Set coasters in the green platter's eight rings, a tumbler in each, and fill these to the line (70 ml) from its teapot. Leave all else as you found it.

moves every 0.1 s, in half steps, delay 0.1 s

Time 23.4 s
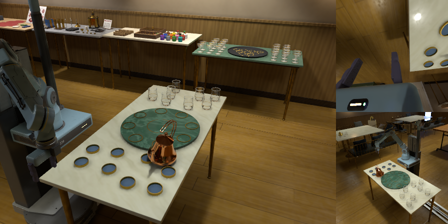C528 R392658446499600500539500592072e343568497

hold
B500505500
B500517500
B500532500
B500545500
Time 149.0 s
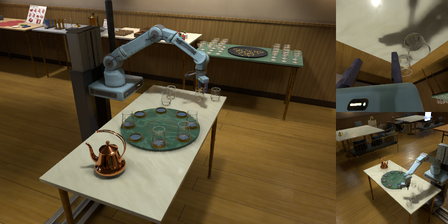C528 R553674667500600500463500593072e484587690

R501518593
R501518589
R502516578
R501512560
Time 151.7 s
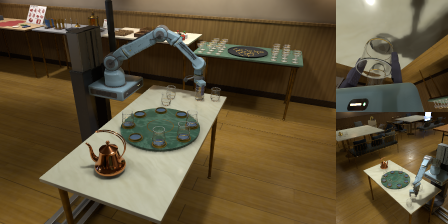C528 R553691692500600500463500593062e489590704

hold
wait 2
R498488496
R493468489
R482456468
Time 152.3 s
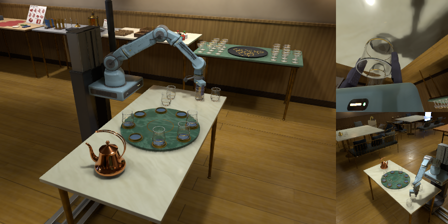C528 R553690692500600500463500593062e489590704

R466462438
R455472415
R450482407
R448486406
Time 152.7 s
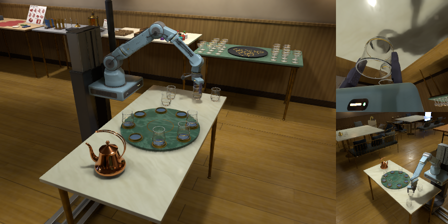C528 R547682680500600500463500593062e483583697

R448486406
R448486406498500500500
R450488405
R450488405
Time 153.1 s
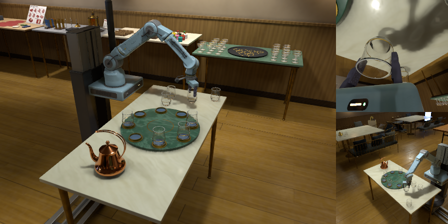C528 R536679660500600500463500593062e476579686

R448488406
R448486408
R451486411
R458490424
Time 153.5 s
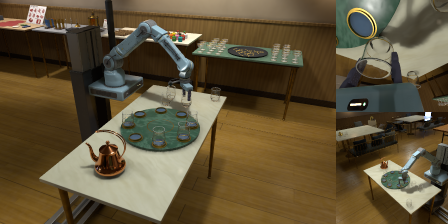C528 R524677640500600500463500593062e469578675

R469492443
R484496468
R494498487
hold
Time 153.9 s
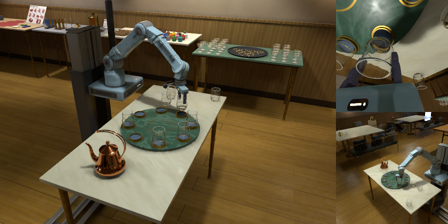C528 R517675627500600500463500593062e464578668

hold
hold
hold
R500516502
R500534504e514514500
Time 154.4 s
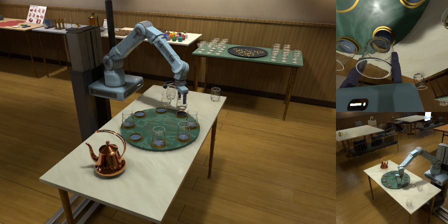C528 R517675627500600500463500593062e464578668

R500542504
R500538504
R498528500
R500520502500500500510
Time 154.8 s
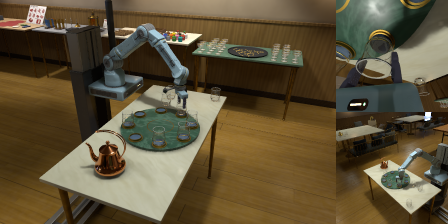C528 R517684628500600500463500593062e467582667

R498508502
R499502504
hold
R500496500
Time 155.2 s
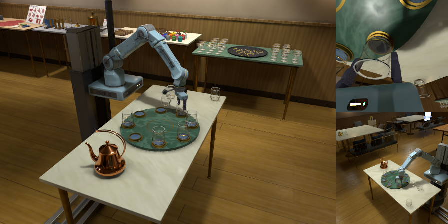C528 R517686628500600500463500593072e468583667

R500474500
R500446500
R505420505
R514408514500498500500
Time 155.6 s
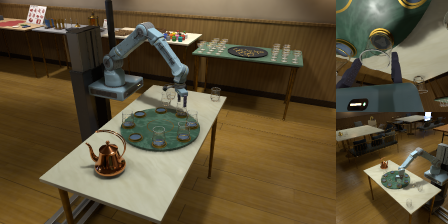C528 R517678628500600500463500593072e466580669

R537424538500494500500
R560456561500492500500
R576492573500492500500
R578512577500492500500
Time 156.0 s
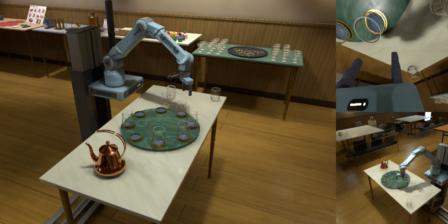C528 R527664638500600500459500591072e465574676

R578522579500490500500
R576524579500490500500
R576522577500490500500
R578522579502490500500
